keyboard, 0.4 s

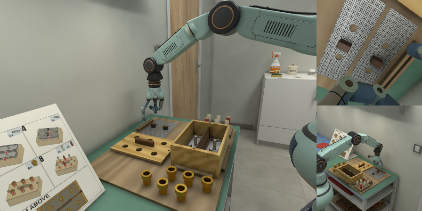R -28 312 828, -1 100 1, -88 -2 47, 87, tips 0 27 98, 55 32 147, -55 32 146. Base. Camera 399, -2 30 95, 100 5 0

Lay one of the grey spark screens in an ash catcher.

> a12 f29 w17
